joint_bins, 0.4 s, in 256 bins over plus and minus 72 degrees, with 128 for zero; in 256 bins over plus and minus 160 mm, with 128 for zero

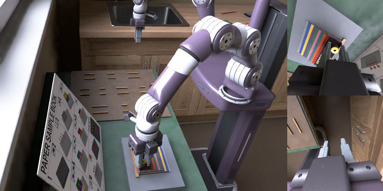R joints 39 15 21 103 0 40 -39, 344 -417 942, 0 1 -100, 0 -100 -1, 32. L joints 26 31 30 77 0 42 83, 461 387 874, 0 0 -100, 94 34 0, 26. Torso joints 668. Base. Camera 623 941 1555, -20 -79 -59, -98 19 8

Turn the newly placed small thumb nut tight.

128 128 128 128 128 128 128 86 128 128 128 128 128 127 215 0 128 128 128 128
